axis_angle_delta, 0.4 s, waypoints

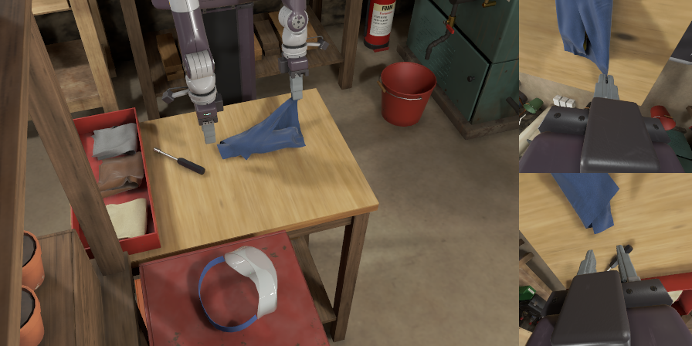R 493 -137 891, -1 1 -100, 100 1 -1, 40. L 391 138 883, 23 0 -97, -97 0 -23, 2. Base. Camera 1555 -219 1874, -66 14 -74, 23 97 -3

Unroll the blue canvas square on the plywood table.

right position: -0.9 3.4 0.0; rotation: -0.41 -0.91 0.04 0.1
left position: -2.3 -0.1 -1.8; rotation: 0.69 -0.72 0.01 2.0; gripper: 0.3
base: 0.0 0.0 0.0
